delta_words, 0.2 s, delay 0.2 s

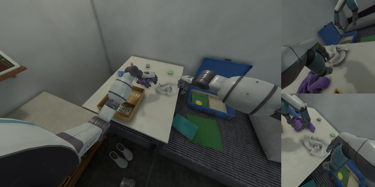R 329 546 527, 0 100 9, -3 -9 100, 44, tips 21 26 153, 30 90 155, 6 91 154. L 108 591 639, 30 95 11, -86 32 -39, 28, tips 21 -33 153, 30 -82 154, 6 -82 154. Base. Head 22 49. Camera 689, 0 75 66, 100 0 0

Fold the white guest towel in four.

R open 1t500500500i500500500m500500500 L right 26 down 26 away 6 tipaway 3 cw 5 tipright 5 close 10t500492498i500506499m500504499
